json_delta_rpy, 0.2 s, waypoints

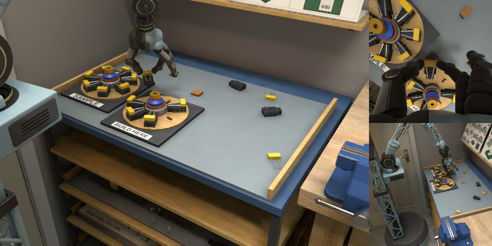R 669 -46 123, 22 16 -96, 59 -80 0, 29, tips 0 -28 176, 30 94 177, 0 25 177, -30 94 176. Camera -413 -760 718, 75 39 -54, 46 -89 0

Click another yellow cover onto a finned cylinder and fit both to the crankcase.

{"arm": {"position": {"x": -38.9, "y": -29.2, "z": -2.0}, "rotation": {"roll": 0.1, "pitch": 0.5, "yaw": 7.8}, "grip": 0.10, "thumb": {"thumb_x": 0.0, "thumb_y": 14.1, "thumb_z": -4.4}, "index": {"index_x": 0.0, "index_y": -0.1, "index_z": 0.1}, "middle": {"middle_x": 0.0, "middle_y": -20.3, "middle_z": -7.3}, "ring": {"ring_x": 0.0, "ring_y": 0.1, "ring_z": -0.1}}}
